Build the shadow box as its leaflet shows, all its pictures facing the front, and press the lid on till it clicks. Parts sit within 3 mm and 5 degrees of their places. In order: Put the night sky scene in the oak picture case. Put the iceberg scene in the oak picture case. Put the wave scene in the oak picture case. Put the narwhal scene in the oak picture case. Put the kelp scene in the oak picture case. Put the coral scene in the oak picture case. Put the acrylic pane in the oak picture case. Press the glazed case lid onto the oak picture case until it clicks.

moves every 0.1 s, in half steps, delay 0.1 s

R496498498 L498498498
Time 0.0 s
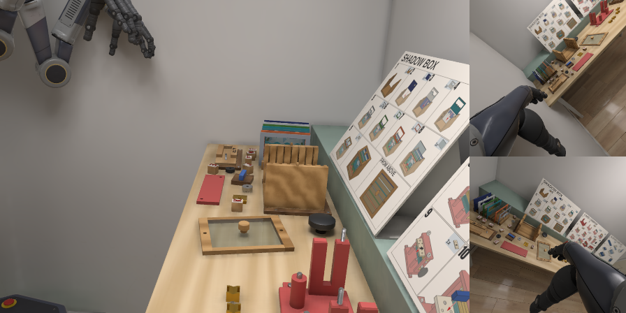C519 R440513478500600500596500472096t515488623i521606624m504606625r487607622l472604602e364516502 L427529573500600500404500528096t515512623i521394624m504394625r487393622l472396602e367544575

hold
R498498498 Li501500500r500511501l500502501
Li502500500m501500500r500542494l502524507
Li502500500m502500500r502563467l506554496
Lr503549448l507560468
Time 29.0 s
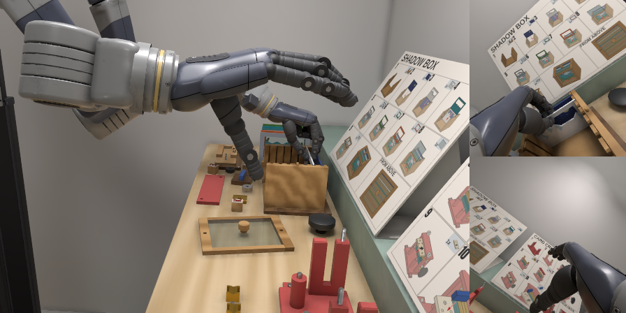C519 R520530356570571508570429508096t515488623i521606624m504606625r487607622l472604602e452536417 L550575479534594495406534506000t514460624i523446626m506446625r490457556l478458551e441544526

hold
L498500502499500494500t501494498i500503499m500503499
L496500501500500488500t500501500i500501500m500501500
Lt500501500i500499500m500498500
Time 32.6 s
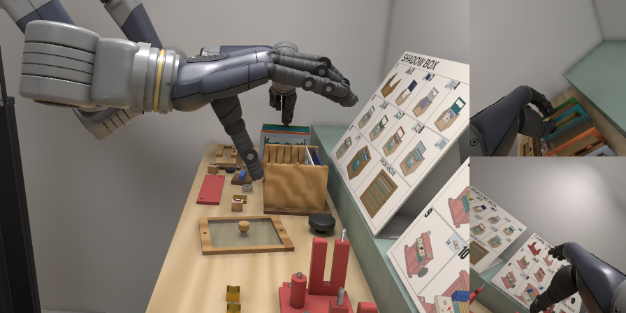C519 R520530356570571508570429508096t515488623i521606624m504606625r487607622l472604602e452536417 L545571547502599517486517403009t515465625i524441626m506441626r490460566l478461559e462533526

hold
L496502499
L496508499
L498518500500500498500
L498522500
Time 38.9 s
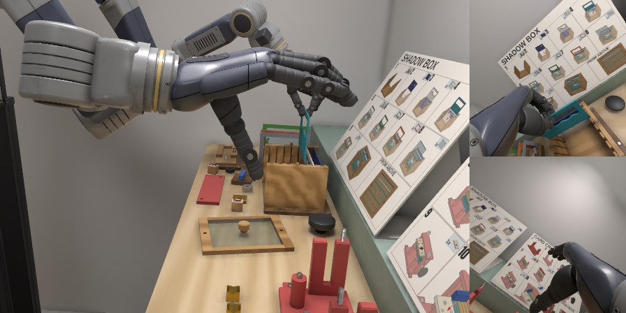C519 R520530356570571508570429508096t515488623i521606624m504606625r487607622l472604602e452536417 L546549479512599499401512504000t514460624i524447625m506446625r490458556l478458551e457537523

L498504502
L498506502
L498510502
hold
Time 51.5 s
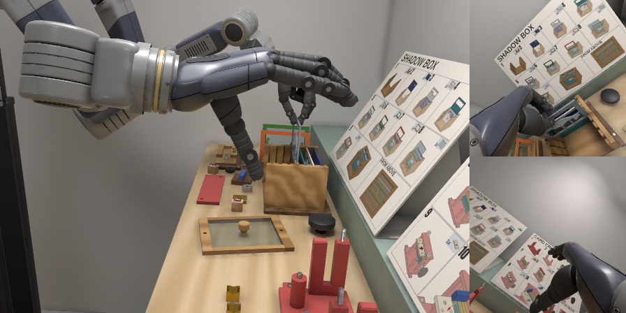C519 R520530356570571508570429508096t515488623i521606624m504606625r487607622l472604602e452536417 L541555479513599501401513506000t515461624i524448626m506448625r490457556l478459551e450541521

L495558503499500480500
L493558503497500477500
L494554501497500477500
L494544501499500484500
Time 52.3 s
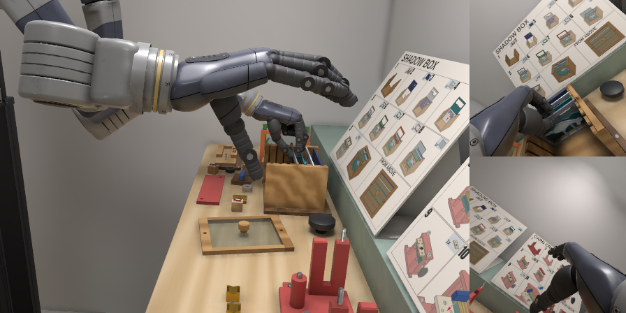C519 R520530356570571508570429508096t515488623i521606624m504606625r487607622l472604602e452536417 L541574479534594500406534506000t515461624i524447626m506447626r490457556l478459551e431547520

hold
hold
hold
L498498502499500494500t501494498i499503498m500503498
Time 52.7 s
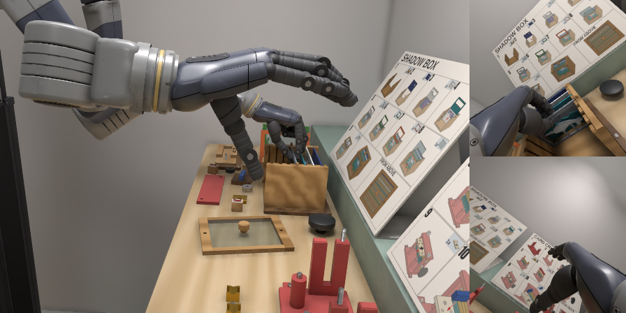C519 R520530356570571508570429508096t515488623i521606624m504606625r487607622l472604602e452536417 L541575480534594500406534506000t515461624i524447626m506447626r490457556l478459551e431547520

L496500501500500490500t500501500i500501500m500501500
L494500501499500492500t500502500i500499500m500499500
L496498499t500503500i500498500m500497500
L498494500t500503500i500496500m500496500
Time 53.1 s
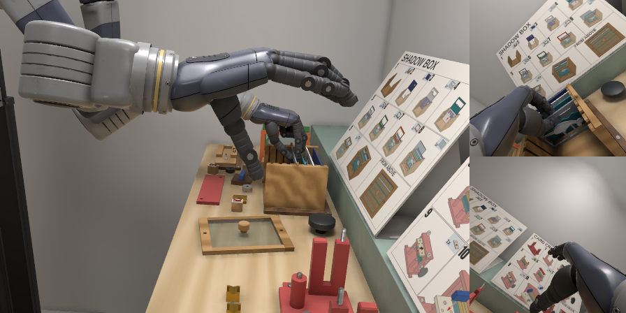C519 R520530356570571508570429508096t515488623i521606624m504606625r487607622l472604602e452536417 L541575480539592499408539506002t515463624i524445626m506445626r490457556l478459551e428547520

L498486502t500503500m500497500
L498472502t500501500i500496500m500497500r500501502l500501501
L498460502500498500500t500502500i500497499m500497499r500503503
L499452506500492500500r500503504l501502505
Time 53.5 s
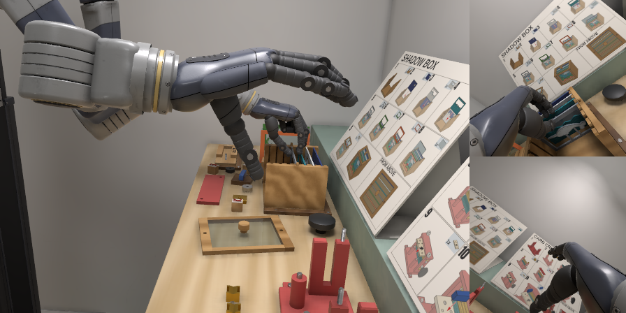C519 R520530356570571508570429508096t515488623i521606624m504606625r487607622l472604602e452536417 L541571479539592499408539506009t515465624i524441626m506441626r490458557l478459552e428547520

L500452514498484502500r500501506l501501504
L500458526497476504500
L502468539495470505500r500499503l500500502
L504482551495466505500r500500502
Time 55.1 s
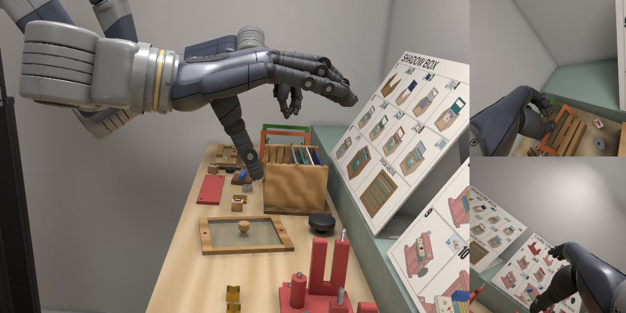C519 R520530356570571508570429508096t515488623i521606624m504606625r487607622l472604602e452536417 L544560528517598513440521423012t515467624i524440625m506439625r490460566l479461559e446542521

L503498569495466505500
L505506570495466505500
L506516568495466505500
L503532557495464505500
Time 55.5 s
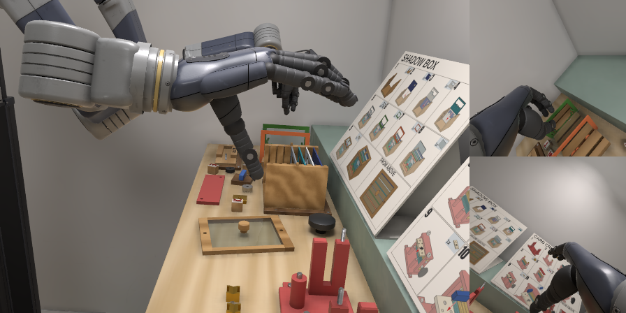C519 R520530356570571508570429508096t515488623i521606624m504606625r487607622l472604602e452536417 L545562544509599513461515409012t515467624i524440625m506439625r490460566l479461559e454539523

L501542545497466506500
L501534531497474504500
L499520518498482502500
L499510508498490502500
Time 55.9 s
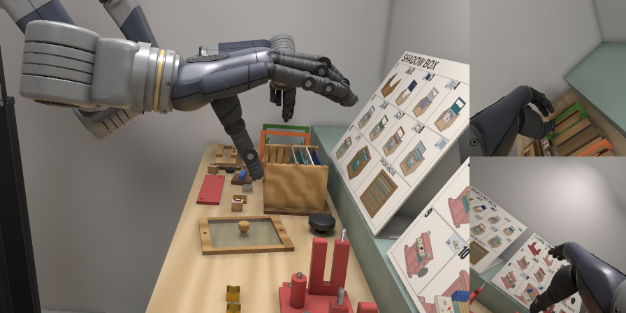C519 R520530356570571508570429508096t515488623i521606624m504606625r487607622l472604602e452536417 L546569553503599511482511402012t515467624i524440625m506439625r490460566l479461559e461534524

L498502502500496500500
hold
hold
L498498500
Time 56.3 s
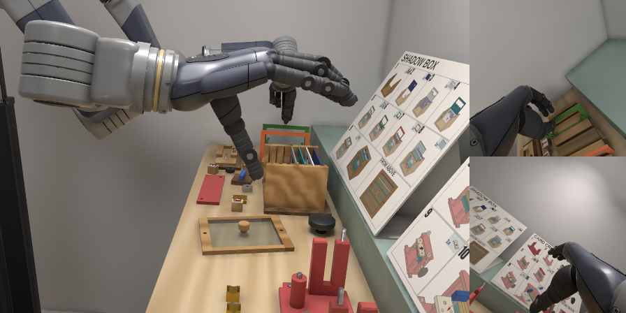C519 R520530356570571508570429508096t515488623i521606624m504606625r487607622l472604602e452536417 L546570553502599511486511402012t515467624i524440625m506439625r490460566l479461559e462533524

hold
L498498500
hold
L498498500
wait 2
L498504500
L498512502498500500500
L498520502
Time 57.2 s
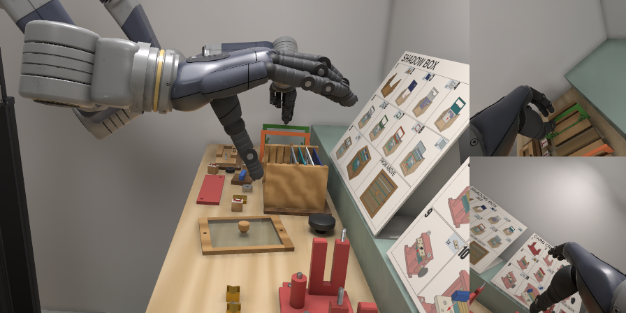C519 R520530356570571508570429508096t515488623i521606624m504606625r487607622l472604602e452536417 L546571553502599511485511402012t515467624i524440625m506439625r490460566l479461559e462533523

L496524501
L496518499
L498510500
hold
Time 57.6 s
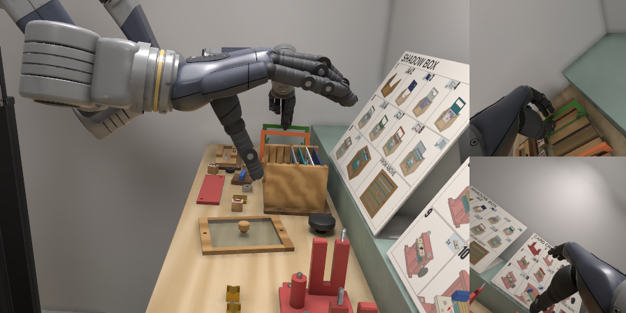C519 R520530356570571508570429508096t515488623i521606624m504606625r487607622l472604602e452536417 L546576553502599510485510402012t515467624i524440625m506439625r490460566l479461559e462534523

hold
Lt500496500i500504500m500504500
Lt500495500
Lt500495500i500505500m500505500
Lt500495500i500505500m500505500
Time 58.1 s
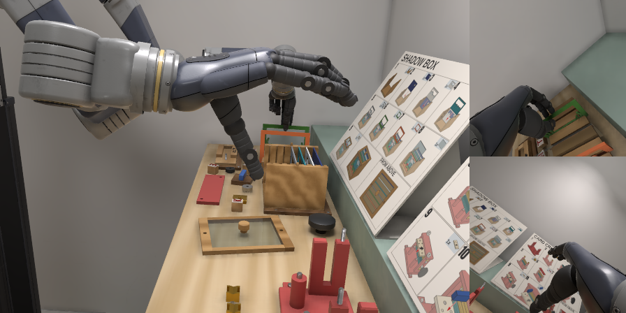C519 R520530356570571508570429508096t515488623i521606624m504606625r487607622l472604602e452536417 L546576553502599510485510402007t515464624i524443625m506442625r490460566l479461559e462534523

Lt500495500i500505500m500505500
Lt500499500i499502500m500501500
Lt501494498i499502499m500501499r500500499l500500499
Lt502489495i498504498m500504497r500500497l500500497
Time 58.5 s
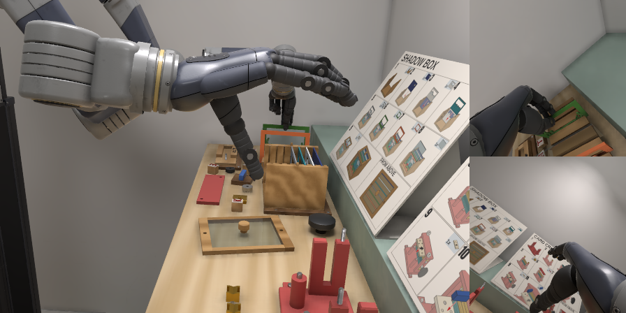C519 R520530356570571508570429508096t515488623i521606624m504606625r487607622l472604602e452536417 L546576553502599510485510402000t515462625i524446626m506446626r490460566l479461559e462534523

L498500502t502486495i499505498m500505497
Lt501488495i499506497m499506497r500500497l501500497
Lt501488496i499507497m499506497r500500497
Ll501499498
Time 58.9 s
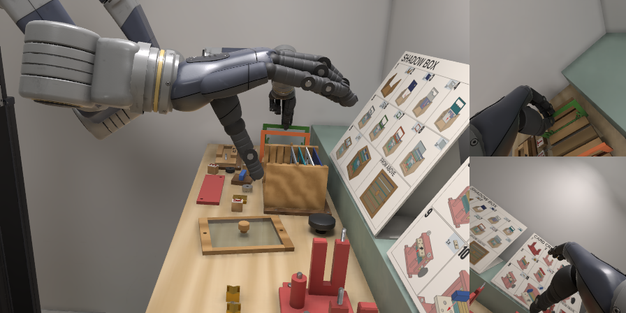C519 R520530356570571508570429508096t515488623i521606624m504606625r487607622l472604602e452536417 L546576553502599510485510402000t515460624i524446625m506446625r490460563l479461556e462534523

Li498506498r500500497l500499498
L498496500
L498488500r500499497l500500498
L498474500e507494509
L498450502r500499498l500499498
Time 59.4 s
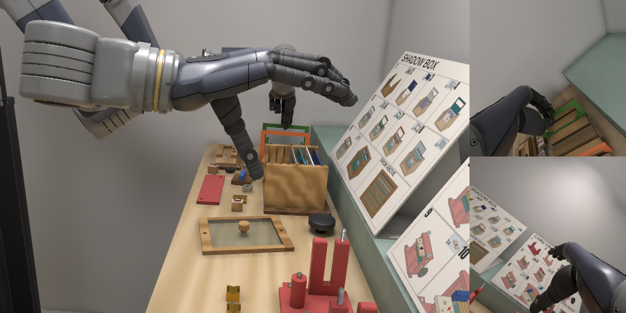C519 R520530356570571508570429508096t515488623i521606624m504606625r487607622l472604602e452536417 L546575553502599510485510402000t515460624i523446625m506446625r490460559l479460553e462534523

L498428502
L498412500r500499498
L498406500
L498410500
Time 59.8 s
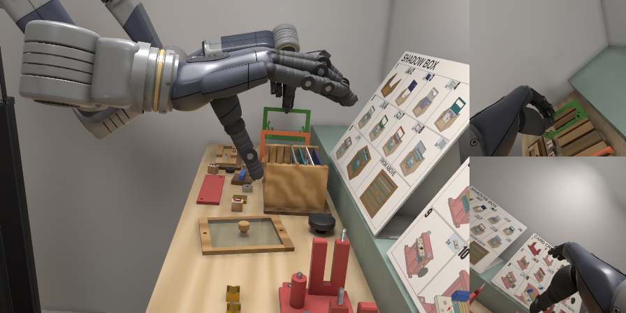C519 R520530356570571508570429508096t515488623i521606624m504606625r487607622l472604602e452536417 L546560553502599510485510402000t515460624i523446625m506446625r490458557l478459551e464532525

L498422500500502502500
L497440493500508502500
L496458485500516500500
L494478473500528500500
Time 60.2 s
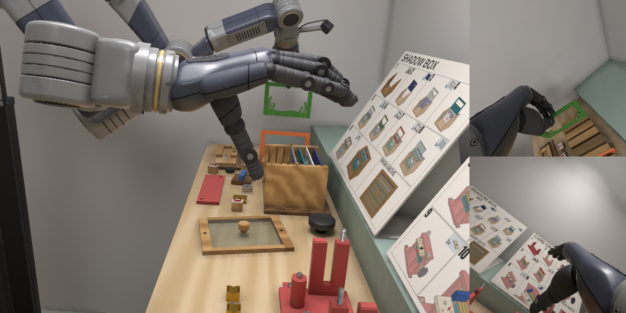C519 R520530356570571508570429508096t515488623i521606624m504606625r487607622l472604602e452536417 L546544552502600510483510402000t515460624i523446625m506446625r490458556l478459551e468528526

L490492458500536500500
L489498442500538500500
L489500429500538498500
L488500423500538498500
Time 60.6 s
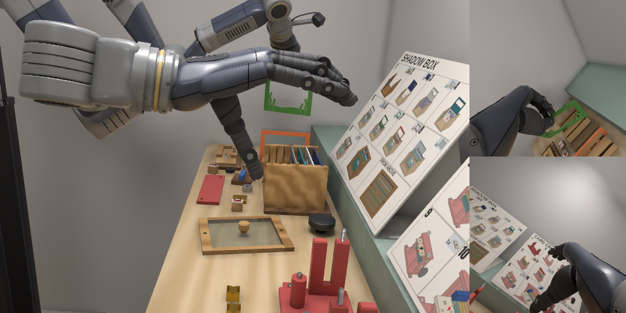C519 R520530356570571508570429508096t515488623i521606624m504606625r487607622l472604602e452536417 L545541543504600509459510409000t515460624i523446625m506446625r490458556l478459551e464532525

L488500423500538500500
L489498425500538500500
L489498425500538500500
L487500425498538500500e486510498
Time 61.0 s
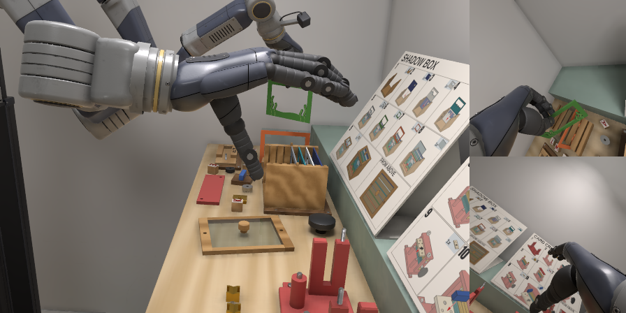C519 R520530356570571508570429508096t515488623i521606624m504606625r487607622l472604602e452536417 L543541526507599508435511425000t515460624i523446625m506446625r490458556l478459551e459536522

L487500425498538500500
L487500427500538500500
L488498423500538500500
L490498423498538500500
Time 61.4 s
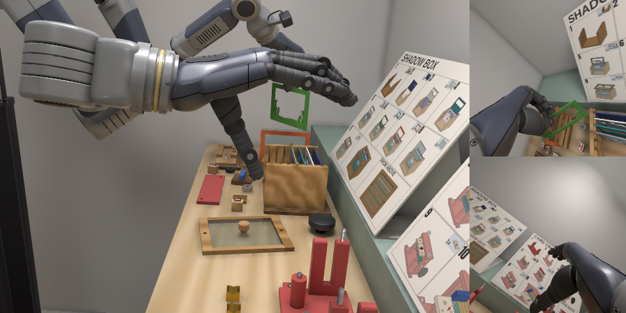C519 R520530356570571508570429508096t515488623i521606624m504606625r487607622l472604602e452536417 L540541509509599506416511447000t515460624i523446625m506446625r490458556l478459551e455538521

L487500425498538500500
L487504427498538500500
L489512427500538500500
L491524440500538500500
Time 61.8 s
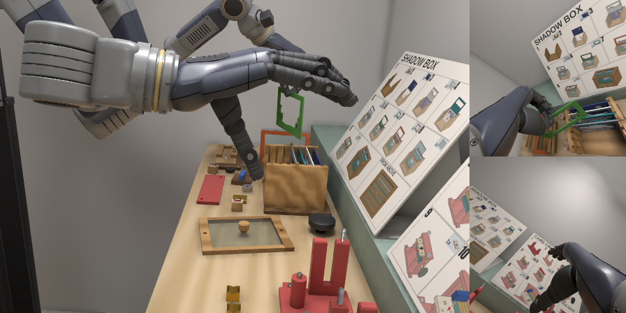C519 R520530356570571508570429508096t515488623i521606624m504606625r487607622l472604602e452536417 L538541492510599502404511474000t515460624i523446625m506446625r490458556l478459551e454539519

L491534454498538500500
L493528470498530498500
L495516483498520498500
L497506493500510500500
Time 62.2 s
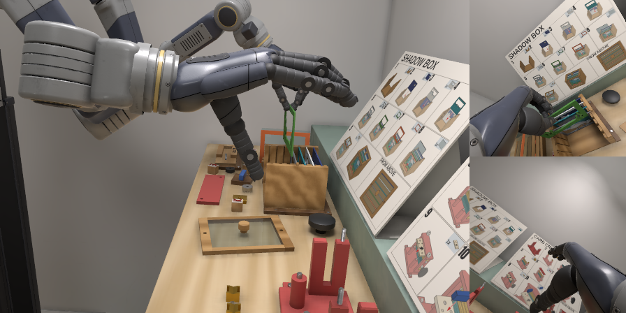C519 R520530356570571508570429508096t515488623i521606624m504606625r487607622l472604602e452536417 L537547481511599499401511501000t515460624i523446625m506446625r490458556l478459551e450541519

L498502500500504500500
hold
hold
hold
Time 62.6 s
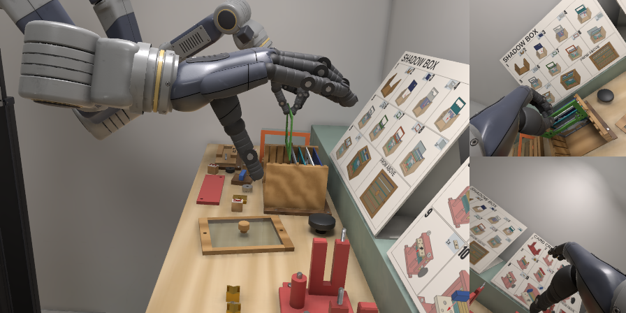C519 R520530356570571508570429508096t515488623i521606624m504606625r487607622l472604602e452536417 L537548480511599499401511506000t515460624i523446625m506446625r490458556l478459551e449541519

L498498502
Lt500488496i499506498r499499500l500499500
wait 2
L499504504498500502500
L499508504497498506500
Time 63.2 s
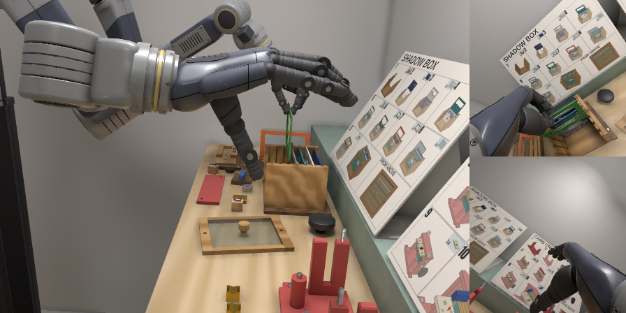C519 R520530356570571508570429508096t515488623i521606624m504606625r487607622l472604602e452536417 L537548480511599499401511506000t514460624i524446625m506446625r489457556l478458551e449541519

L498508502
L498506500
L498508500
L498510502
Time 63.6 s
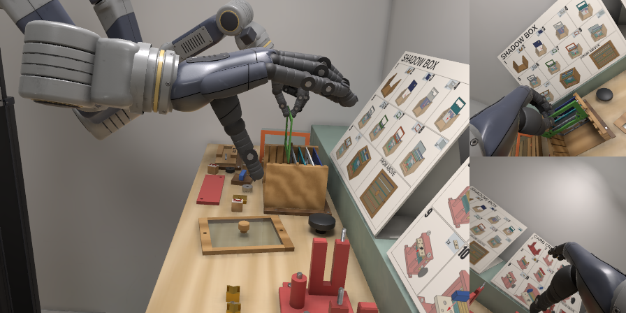C519 R520530356570571508570429508096t515488623i521606624m504606625r487607622l472604602e452536417 L537550480508600498400509505000t514460624i524446625m506446625r489457556l478458551e449541519

L498506502
hold
hold
hold
L497510504498500500500
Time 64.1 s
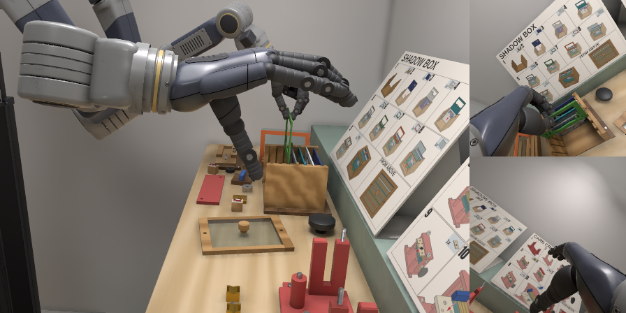C519 R520530355570571508570429508096t515488623i521606624m504606625r487607622l472604602e452536417 L537551480509600498400509505000t514460624i524446625m506446625r489457556l478458551e449542519

L497520504496498499500
L495532505496498497500
L497544508497500491500
L495550503499500484500
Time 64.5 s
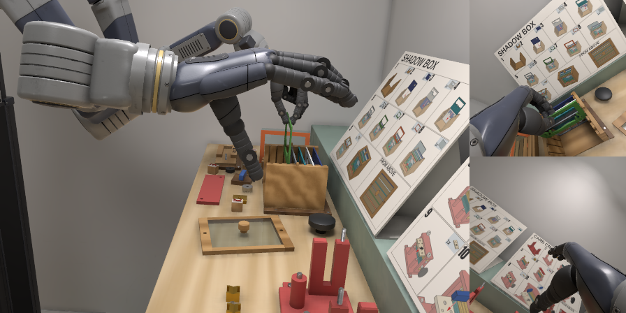C519 R520530355570571508570429508096t515488623i521606624m504606625r487607622l472604602e452536417 L537555480510599496401510504000t514460624i524446625m506446625r489457556l478458551e446543519

L493556503499498478500
L492556501498500475500
L492554501498500475500
L494544501499500480500
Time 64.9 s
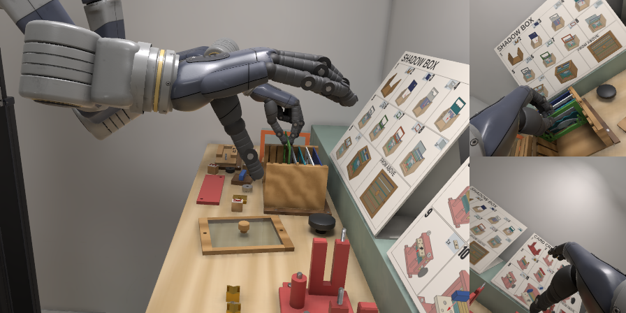C519 R520530356570571508570429508096t515488623i521606624m504606625r487607622l472604602e452536417 L537567480524597495403524504000t514459624i524446626m506446625r489457556l478458551e432547519

L496532499500500488500
L498520500
L500510502
L500504502
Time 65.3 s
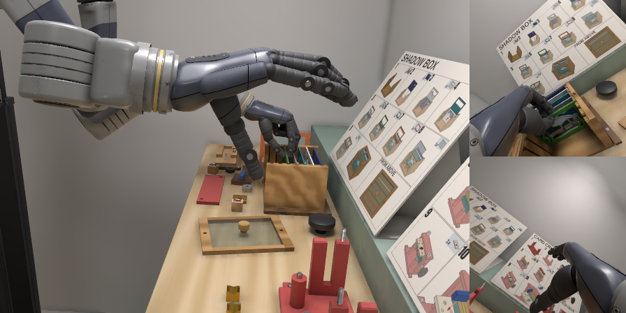C519 R520530356570571508570429508096t515488623i521606624m504606625r487607622l472604602e452536417 L536575480533594494406533503000t514459624i524446626m506446625r489457556l478458551e425548519

hold
hold
hold
L498500502499500494500t501492497i499505498m500505498
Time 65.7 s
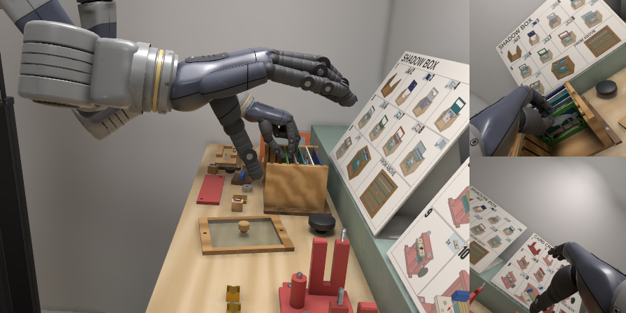C519 R520530356570571508570429508096t515488623i521606624m504606625r487607622l472604602e452536417 L536575480533594494406534503000t514459624i524446626m506446625r489457556l478458551e425548519

L496500501500500488500t500497499i500502499m500502499
L496500499t500501500i500499500m500499500
L498498500t500502500i500498500m500498500
L498494500t500503500i500497500m500497500
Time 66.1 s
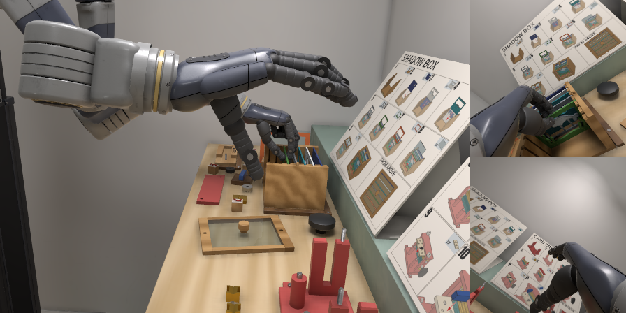C519 R520530356570571508570429508096t515488623i521606624m504606625r487607622l472604602e452536417 L536576480538592494408538503001t514461624i524444626m506444626r489457556l478458551e422548519

L498486502t500503500i500497500m500496500
L498472502
L498460502498498500500t500502500m500499500r500501502l501502503
L499452506498492500500t501501500r500502506l500501503
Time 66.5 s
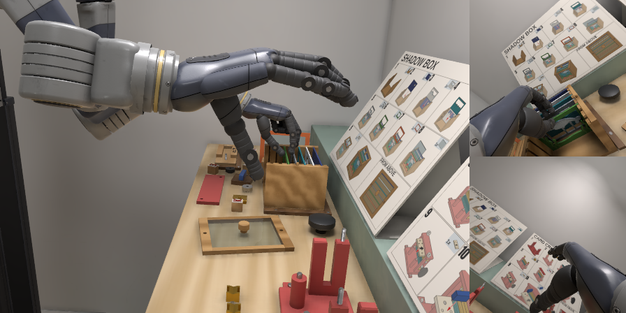C519 R520530356570571508570429508096t515488623i521606624m504606625r487607622l472604602e452536417 L536571480538592494408538503008t514464624i524441626m506441625r489457556l478458551e422548519

L500450510500484502500t501501500r500501504l500501504
L501458518499476504500l500501502
L502470527497470506500r500500502l500500502
L504484539497466506500l501502503
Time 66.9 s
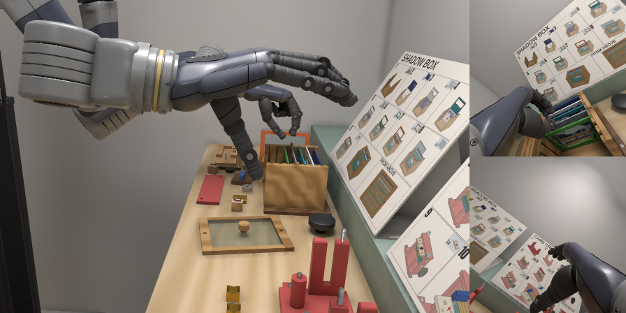C519 R520530356570571508570429508096t515488623i521606624m504606625r487607622l472604602e452536417 L536562483537593498408537489009t515465624i524441626m506441625r490459561l478460555e426548519

L505492547497464504500r500500502
L504498551497466506500r500500502l501501503
L506500552497466506500r500500502
L506500552497466506500r500500502
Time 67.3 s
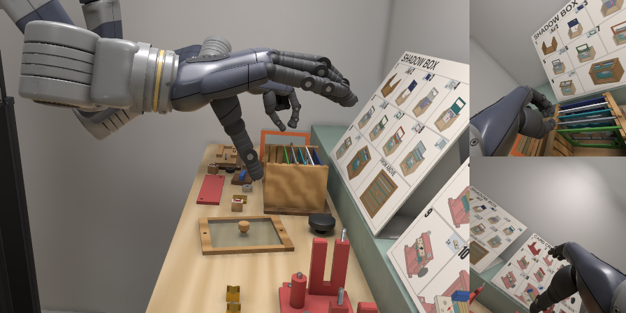C519 R520530356570571508570429508096t515488623i521606624m504606625r487607622l472604602e452536417 L538561494533594505412532464009t515465624i524441626m506441625r490459564l479461559e431547518

L506498550499466506500e534492503
L506498550499466506500r500501501
L506498552497464504500
L506498552497466504500
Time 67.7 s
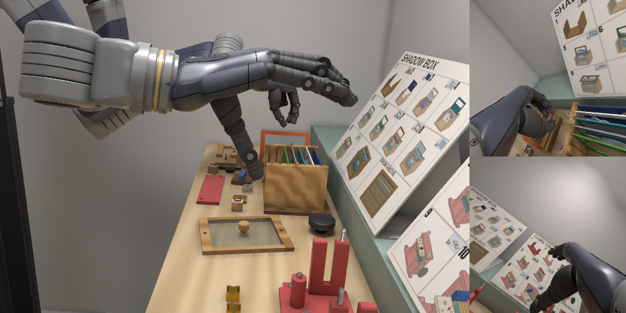C519 R520530356570571508570429508096t515488623i521606624m504606625r487607622l472604602e452536417 L539561505527596511424528442009t515465624i524441626m506441625r490460566l479461560e438545518

L506498552497466506500
L506500552497466506500
L506500552497466506500
L506498552497466506500
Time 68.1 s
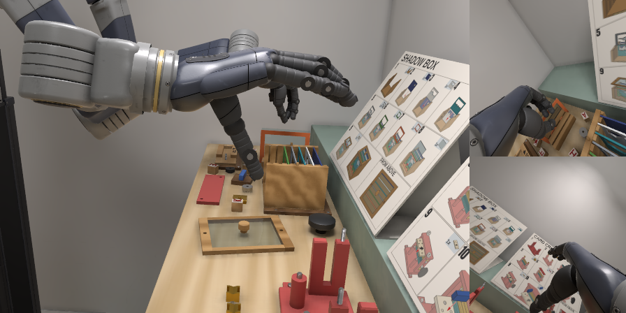C519 R520530356570571508570429508096t515488623i521606624m504606625r487607622l472604602e452536417 L541561516519597515441524423009t515465624i524441626m506441625r490460566l479461560e445543518

L506498552497466506500
L506506552499466506500
L506516552499464506500
L505532543497464506500
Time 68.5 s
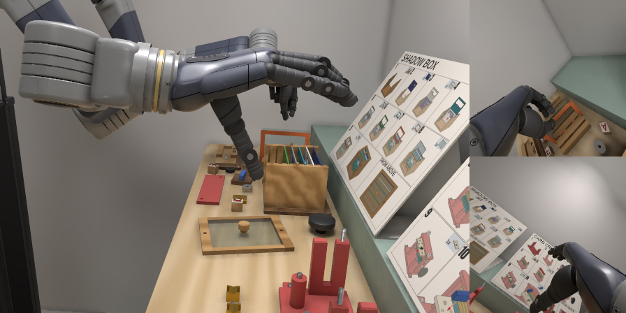C519 R520530356570571508570429508096t515488623i521606624m504606625r487607622l472604602e452536417 L542562528511598517462520410009t515465624i524441626m506441625r490460566l479461560e453540517

L503544533497468504500
L501536522497474504500
L500522514500482502500
L499508506500490502500
